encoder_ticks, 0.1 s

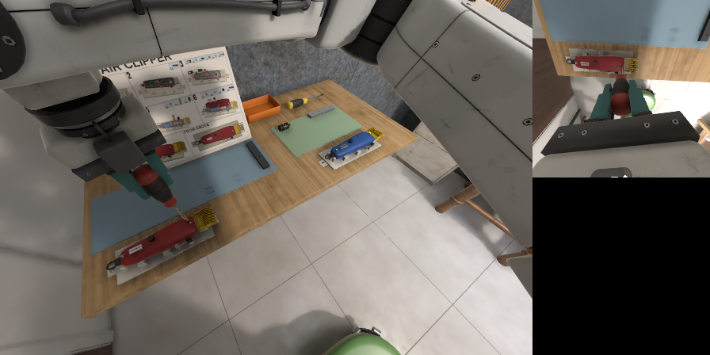R joints 20 98 -80 118 101 -95 -96, 736 246 1064, 0 0 -100, 26 -97 0, 29. Torso joints 393. Base. Head -28 54. Camera 506 161 1305, 51 -27 -81, -47 -88 0
2280,3162,1137,3394,3203,970,955,29,393,0,0,2048,1730,2667

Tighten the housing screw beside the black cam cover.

2286,3182,1117,3399,3210,997,1293,19,393,0,0,2048,1730,2667
